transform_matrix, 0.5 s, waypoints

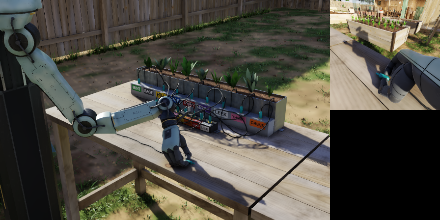R 589 348 -2, 48 19 -86, 37 -93 1, 3, tips 23 38 128, 25 67 130, 8 53 88, -14 49 78. Base. Camera 1410 -623 760, -64 66 -38, 73 69 -3
matrix: 0.795 0.373 0.479 0.589 0.323 -0.928 0.188 0.348 0.514 0.005 -0.858 -0.002; gripper: 0.003; thumb: 0.023 0.038 0.128; index: 0.025 0.067 0.130; middle: 0.008 0.053 0.088; ring: -0.014 0.049 0.078
base: 0.000 0.000 0.000

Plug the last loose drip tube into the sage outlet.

matrix: 0.795 0.373 0.479 0.589 0.324 -0.928 0.186 0.348 0.514 0.007 -0.858 -0.003; gripper: 0.000; thumb: 0.024 0.046 0.125; index: 0.026 0.060 0.127; middle: 0.008 0.052 0.080; ring: -0.014 0.049 0.073
